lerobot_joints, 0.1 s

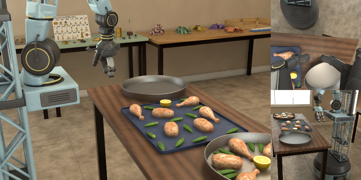R joints 20 6 43 146 6 27 -71, 383 164 174, 0 13 -99, 2 99 13, 30, tips 0 -30 157, 30 125 157, 0 23 160, -30 125 157. Torso joints 533. Base. Camera -92 -1344 604, 36 88 -31, 92 -39 -3
{"j1.pos": 19.5, "j2.pos": 6.1, "j3.pos": 42.7, "j4.pos": 145.7, "j5.pos": 5.6, "j6.pos": 27.3, "j7.pos": -70.9, "grip.pos": 20, "thumb_x.pos": 0.0, "thumb_y.pos": -30.5, "thumb_z.pos": 157.0, "index_x.pos": 30.3, "index_y.pos": 124.6, "index_z.pos": 156.9, "middle_x.pos": 0.0, "middle_y.pos": 23.1, "middle_z.pos": 160.2, "ring_x.pos": -30.3, "ring_y.pos": 124.6, "ring_z.pos": 156.9, "t1.pos": 533.4, "forward.pos": 0.0, "left.pos": 0.0, "turn_left.pos": 0.0}

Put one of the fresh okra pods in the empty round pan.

{"j1.pos": 24.9, "j2.pos": 7.5, "j3.pos": 39.3, "j4.pos": 146.0, "j5.pos": 4.5, "j6.pos": 26.5, "j7.pos": -78.7, "grip.pos": 17, "thumb_x.pos": 0.0, "thumb_y.pos": -27.1, "thumb_z.pos": 158.0, "index_x.pos": 30.3, "index_y.pos": 125.0, "index_z.pos": 156.5, "middle_x.pos": 0.0, "middle_y.pos": 22.1, "middle_z.pos": 160.2, "ring_x.pos": -30.3, "ring_y.pos": 125.0, "ring_z.pos": 156.5, "t1.pos": 533.4, "forward.pos": -0.1, "left.pos": 0.0, "turn_left.pos": 0.0}
